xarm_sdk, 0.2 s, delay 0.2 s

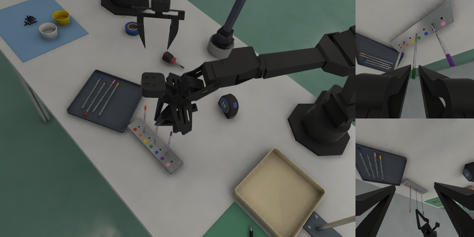R 311 -78 167, 40 36 -84, -68 74 0, 66. L 501 95 150, 34 -35 -88, 69 72 -2, 13. Camera 785 295 713, -48 -25 -84, -63 77 14
right.set_servo_cartesian([311.3, -77.9, 167.4, 180.0, 32.6, -137.4])
right.set_gripper_position(848)
left.set_servo_cartesian([501.4, 95.1, 150.1, -178.5, 28.9, 137.2])
left.set_gripper_position(164)

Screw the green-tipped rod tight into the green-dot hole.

right.set_servo_cartesian([311.3, -77.9, 167.1, 180.0, 32.6, -137.4])
left.set_servo_cartesian([502.7, 94.9, 136.8, -179.7, 28.1, 175.3])
